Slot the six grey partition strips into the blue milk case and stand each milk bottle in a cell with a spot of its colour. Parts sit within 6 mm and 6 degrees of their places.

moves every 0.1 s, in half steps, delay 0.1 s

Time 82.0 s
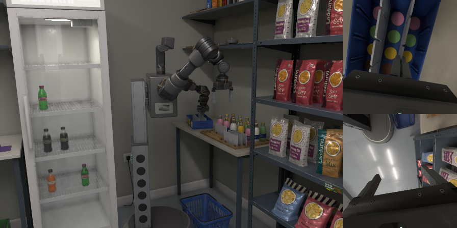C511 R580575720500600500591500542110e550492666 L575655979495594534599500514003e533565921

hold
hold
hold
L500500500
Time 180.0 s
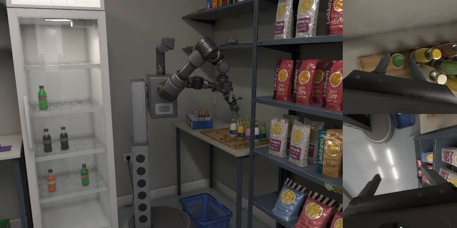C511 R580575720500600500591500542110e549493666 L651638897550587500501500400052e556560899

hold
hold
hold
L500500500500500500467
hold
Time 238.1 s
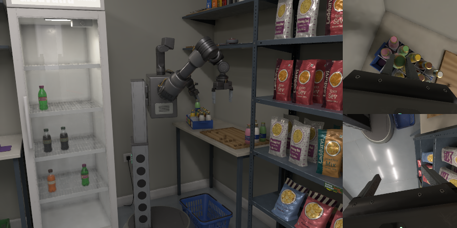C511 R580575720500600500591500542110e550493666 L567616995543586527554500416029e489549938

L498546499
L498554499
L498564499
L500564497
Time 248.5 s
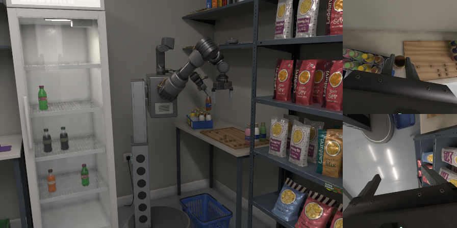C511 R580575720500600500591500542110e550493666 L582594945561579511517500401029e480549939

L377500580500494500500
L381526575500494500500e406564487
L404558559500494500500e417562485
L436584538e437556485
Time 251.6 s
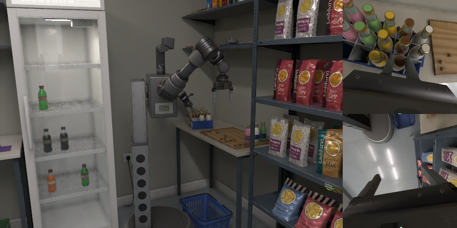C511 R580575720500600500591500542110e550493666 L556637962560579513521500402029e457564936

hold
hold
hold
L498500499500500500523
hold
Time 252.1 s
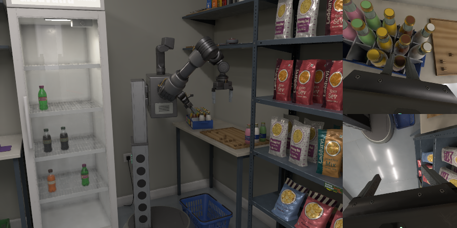C511 R580575720500600500591500542110e550493666 L556638962560579513521500402029e457564936

hold
hold
hold
hold
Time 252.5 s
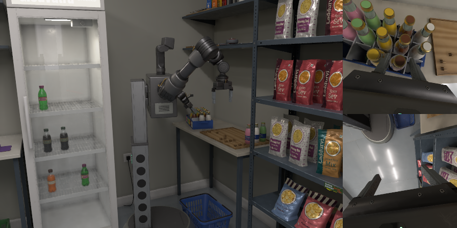C511 R580575720500600500591500542110e550493666 L556638962560579514521500402052e457564936

L500498500
L500482500
L502462497
L517432483500502500500
L538414461500506500500
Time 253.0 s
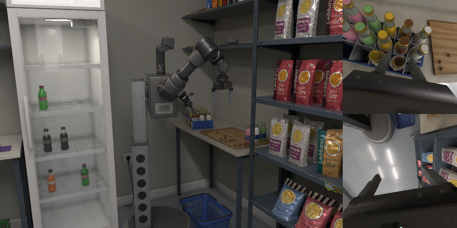C511 R580575720500600500591500542110e550493666 L557631961561578513521500402052e456564936

L569422431500510500500
L590448407500514500500
L604474387499518502500
L605490383499518502500
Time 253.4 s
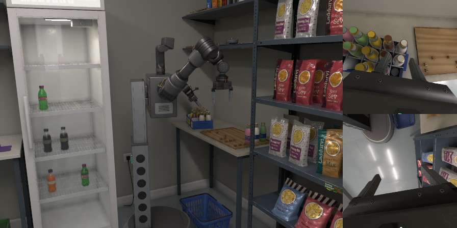C511 R580575720500600500591500542110e550493666 L573619944561579508513500401052e469557938

L603498379500518500500
L597500380500518500500e617458494
L593500375500518500500e620456487
L593496375500518500500e627460477
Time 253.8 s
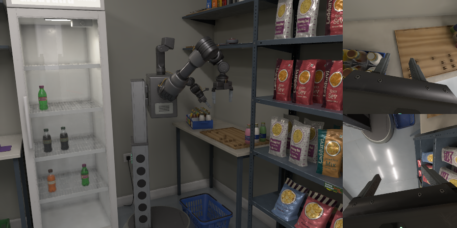C511 R580575720500600500591500542110e550493666 L593619921561579501501500400052e492549938

L591498371498518499500e625466469
L590500370498518499500
L585500369500518500500
L582500367500518500500
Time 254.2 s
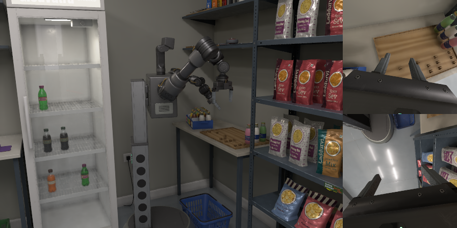C511 R580575720500600500591500542110e550493666 L610620895561579493489500401052e517543930

L580498366500518500500
L577498363498518499500e611488426
L575498362500518497500
L571502362501518498500
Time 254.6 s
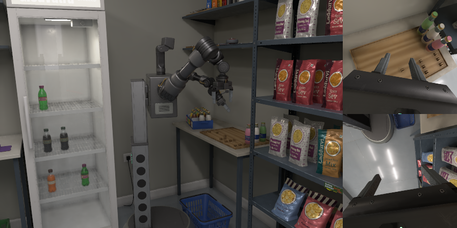C511 R580575720500600500591500542110e550493666 L626619869560579485477500403052e539541916

L567508361500518500500
L565514360500518500500e589508399
L563518359500516500500
L559520361500516500500
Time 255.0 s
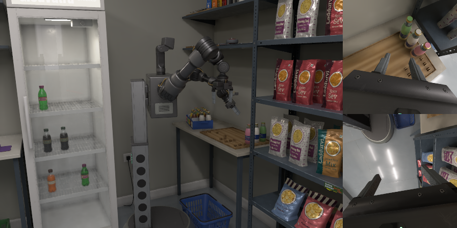C511 R580575720500600500591500542110e550493666 L639622841557579479465500406052e557543896

L554518364500516500500
L545518378501516498500
L533514408500512497500
L520512443
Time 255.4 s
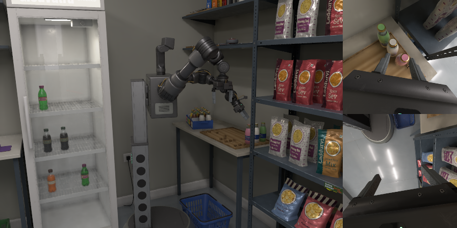C511 R580575720500600500591500542110e549493666 L648626817555579473456500410052e568548876

L509506477
L502504494500500500500
hold
hold
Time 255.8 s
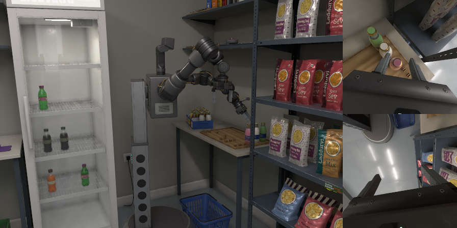C511 R580575720500600500591500542110e550493666 L649627814555579473455500411052e569549873

hold
hold
hold
L500500503
hold
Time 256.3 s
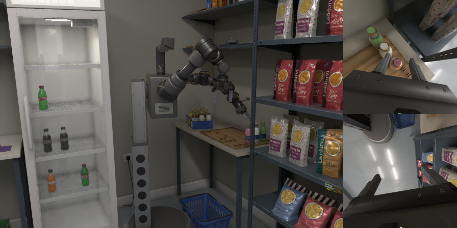C511 R580575720500600500591500542110e550493666 L649627814555579473455500411052e569549873

hold
hold
L500510500
L500522500
L499540502
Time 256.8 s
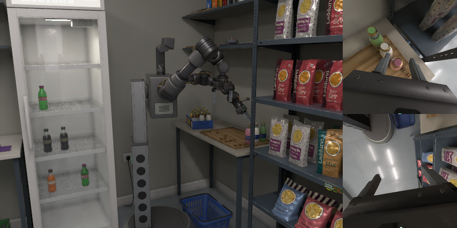C511 R580575720500600500591500542110e550493666 L649628814555579473455500411052e569550873

L500550500e504526491
L500548500e505528493
L500532500e502518497
L500516500
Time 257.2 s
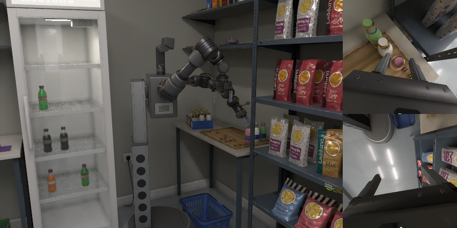C511 R580575720500600500591500542110e550493666 L649637814555579473455500411052e570556872

hold
hold
hold
L500498500500500500467
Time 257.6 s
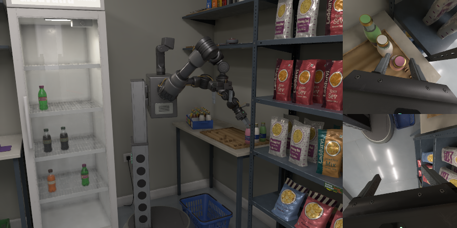C511 R580575720500600500591500542110e550493666 L649638814555579473455500411052e570556872

hold
hold
hold
hold
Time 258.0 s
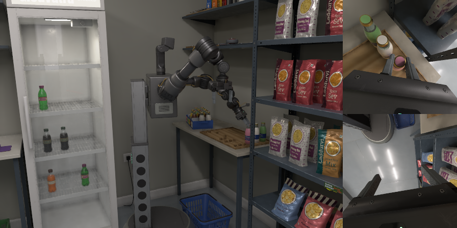C511 R580575720500600500591500542110e550493666 L649638814555579472455500411029e570556872

hold
L500498500
L500492500
L499480502
L500460500
L496440509
L490418527498496499500
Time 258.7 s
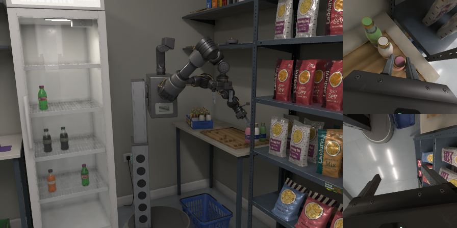C511 R580575720500600500591500542110e550493666 L649634814555579473455500411029e569552873

L481416562500488500500
L470426598500480500500
L460442629501474498500
L453452643498472499500e436460604
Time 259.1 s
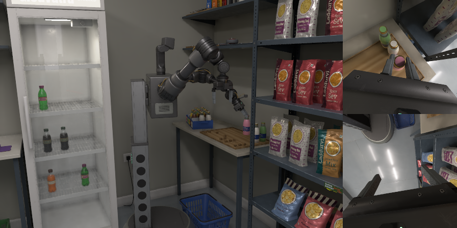C511 R580575720500600500591500542110e550493666 L645619828557579478464500407029e562542887

L449456648498472499500e432466599
L449460645500470500500e427472593
L446460643500470500500e422472587
L444458642500470500500
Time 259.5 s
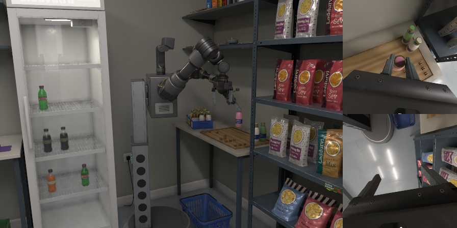C511 R580575720500600500591500542110e550493666 L636611856561579489482500402029e549536905

L442460645500470500500
L439468645500470500500
L436476646500470500500
L434480645500470500500e407500562
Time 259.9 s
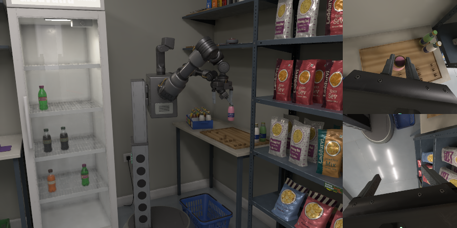C511 R580575720500600500591500542110e550493666 L625604884561579501502500400029e531534920

L434478642500470500500e409500553
L432478641500470500500e407506549
L429478641501468498500e407514545
L428478640501468498500e412518538
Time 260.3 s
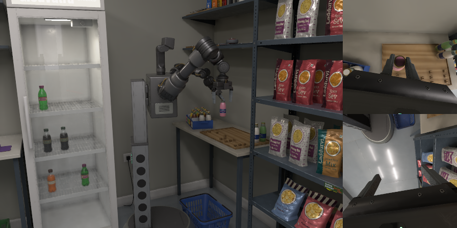C511 R580575720500600500591500542110e550493666 L612601912560579513522500402029e513535930

L425478638500470500500e414518532
L423478637500470500500e420522527
L421478635500470500500e423522522
L421476633501470498500e428526518
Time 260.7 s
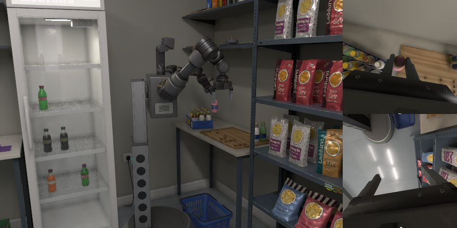C511 R580575720500600500591500542110e550493666 L597597939556579525542500409029e497539936

L419478631501470498500e436524514
L416480632501468498500
L414486632500468500500
L413492630500470500500
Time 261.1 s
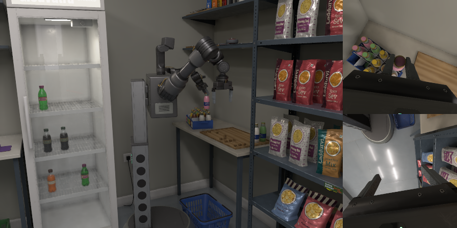C511 R580575720500600500591500542110e550493666 L581593965550579536560499420029e485544938

L412494629502470501500
L410496627503470500500
L408504626501470498500
L407522621500470500500
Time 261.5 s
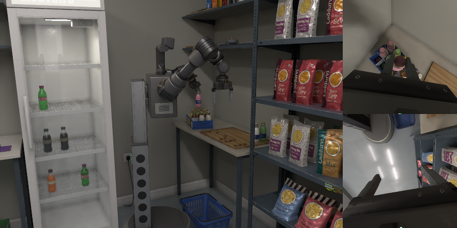C511 R580575720500600500591500542110e550493666 L563593990541579546574500433029e478549939

L421548601500474500500
L446576570502482501500
L471584538503490500500
L488566516
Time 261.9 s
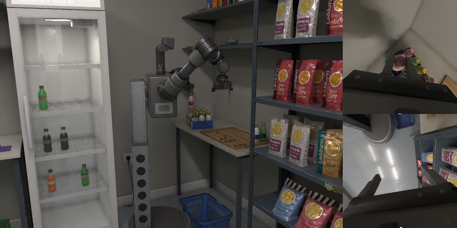C511 R580575720500600500591500542110e550493666 L550605999534579551584500445029e475553939

L498538503
L500514497
hold
L501494498500500500500
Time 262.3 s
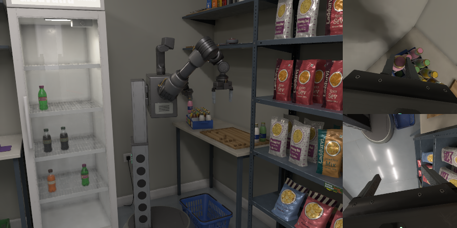C511 R580575720500600500591500542110e550493666 L549613999533579552584500446029e475554939

hold
hold
hold
hold
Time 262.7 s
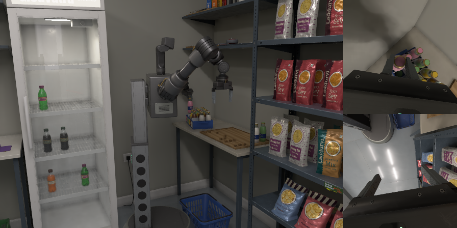C511 R580575720500600500591500542110e550493666 L549612999533579552584500446029e475554939

L501494496
hold
hold
hold
L498504499
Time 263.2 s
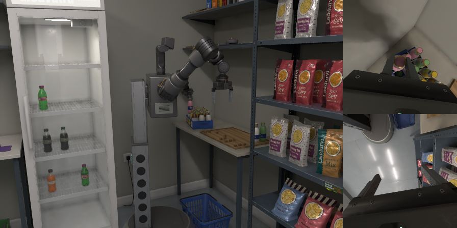C511 R580575720500600500591500542110e550493666 L549612999533579552584500446029e475554939

L500514500
L500528500
L500534500
L500540497
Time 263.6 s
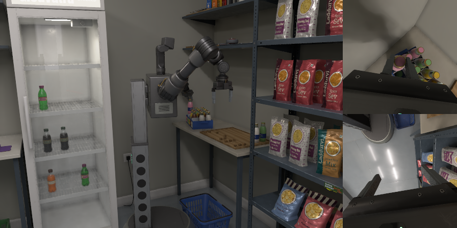C511 R580575720500600500591500542110e550493666 L549617999533579552584500446029e476554939

L500544497
L500556497
L500564497
L500564497
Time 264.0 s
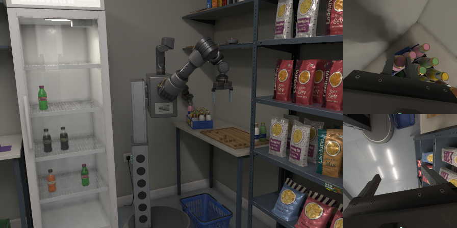C511 R580575720500600500591500542110e550493666 L549629999534579552584500446029e477556939

L498554499
L498536499
L500522497
hold
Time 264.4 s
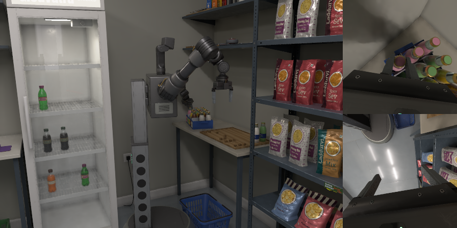C511 R580575720500600500591500542110e550493666 L549637999534579552584500446029e480557939

hold
L498500499
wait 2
L500498500500500500500
hold
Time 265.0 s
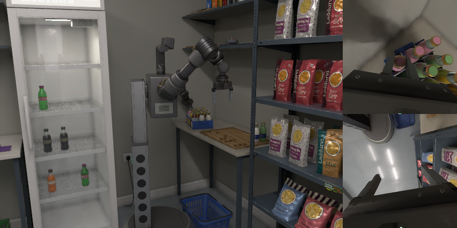C511 R580575720500600500591500542110e550493666 L549637999534578552584500446029e480557939

hold
hold
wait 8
L500500500500500500523
hold
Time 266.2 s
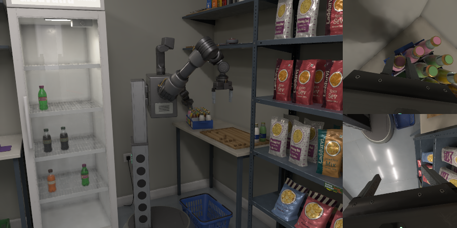C511 R580575720500600500591500542110e550493666 L549637999534579552584500446034e481557939

hold
hold
L498498499
L498484499
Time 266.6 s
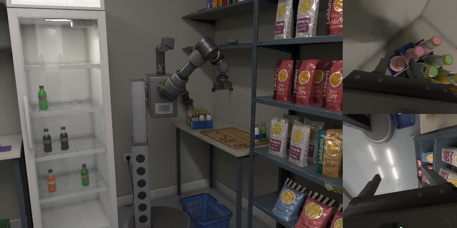C511 R580575720500600500591500542110e550493666 L549637999534579552584500446052e481557939

L501466498
L514438483500504500500
L532416461500508500500
L561420431500516500500
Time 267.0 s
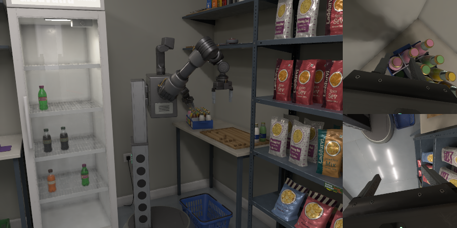C511 R580575720500600500591500542110e550493666 L552627999535579551583500444052e477556939

L584442405500524500500
L599472388499528502500
L603490382499528502500
L603500379500528500500
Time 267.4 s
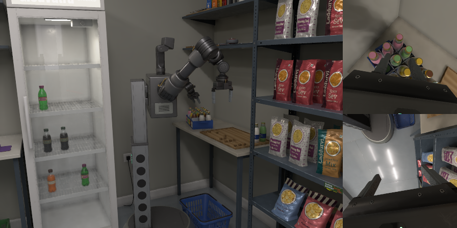C511 R580575720500600500591500542110e550493666 L569619987543579545572500431052e481553939

L601500375500530500500
L595498376500530500500
L595498373500530500500
L594500371498528499500
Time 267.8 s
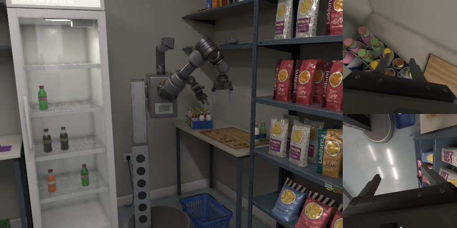C511 R580575720500600500591500542110e550493666 L588619962550579536557501418052e493551938

L594500371498528499500e580484483
L591500371500530500500e584482478
L587500370500530500500e585484474
L584500368500530500500e585488470
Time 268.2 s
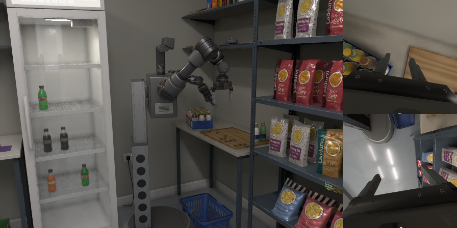C511 R580575720500600500591500542110e550493666 L607619937556579525540501408052e509548934

L583498365500530500500e590488463
L582498367500528500500e589490458
L580500366498528499500e590496453
L580500363498530499500e590494446
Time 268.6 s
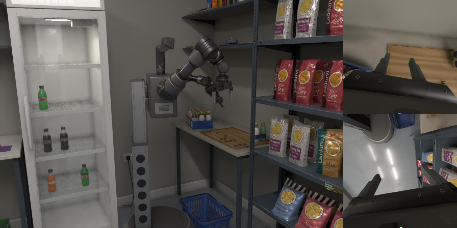C511 R580575720500600500591500542110e550493666 L623619911560579514522500402052e527546926

L578500362500530500500
L575498362500530500500
L572498360500528500500
L569500360500528500500
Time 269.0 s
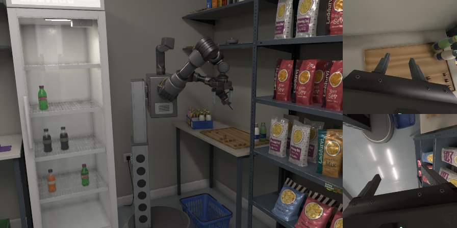C511 R580575720500600500591500542110e550493666 L638619883562579501502500400052e544546913

L569502358500530500500
L566506358500530500500e575506408
L563514359500528500500e569508402
L561518359500528500500
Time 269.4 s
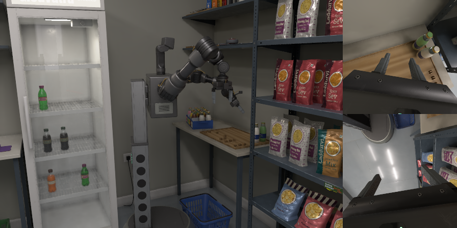C511 R580575720500600500591500542110e550493666 L651621855560579489482500402052e559547895

L561520359498528499500
L556518366498526499500
L548518377500524500500
L536514408501518498500
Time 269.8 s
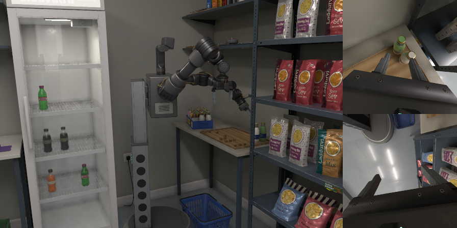C511 R580575720500600500591500542110e550493666 L662625829557579478465500406052e569552873

L521514439501512498500
L510508473
L503504492498502499500
hold
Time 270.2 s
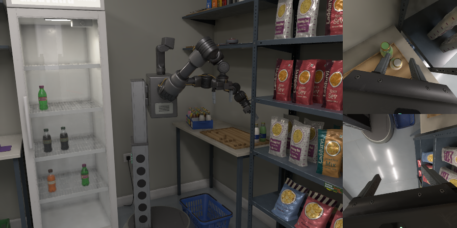C511 R580575720500600500591500542110e550493666 L665627820556579475459500409052e572555864

hold
L500498500
hold
L500500500
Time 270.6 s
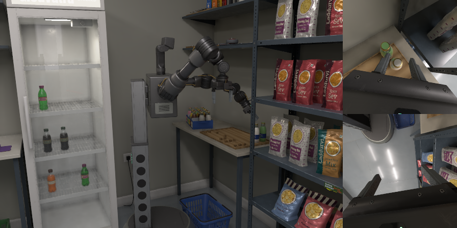C511 R580575720500600500591500542110e550493666 L665627821556579475459500409052e572555865

L499508502
L499520502
L500538500
L500550500
